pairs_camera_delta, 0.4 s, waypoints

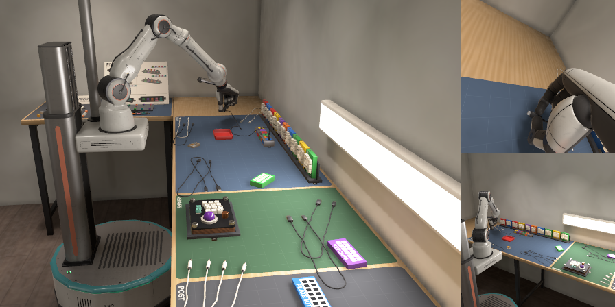R -37 -242 2382, -1 91 41, 41 -37 83, 0, tips 24 52 155, 26 78 156, 9 64 89, -15 60 80, -32 59 73. Base. Camera 659, 1 -94 -35

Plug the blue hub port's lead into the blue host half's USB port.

position x=+46 y=-32 z=-15 rotation rx=-4.0 ry=+4.6 rz=-16.6 grip=+1 thumb thumb_x=+2 thumb_y=+13 thumb_z=-7 index index_x=+2 index_y=-10 index_z=-5 middle middle_x=+0 middle_y=+0 middle_z=+0 ring ring_x=+0 ring_y=+0 ring_z=-1 little little_x=+1 little_y=+0 little_z=+0 | base forward=+0 left=+0 turn_left=+0.0
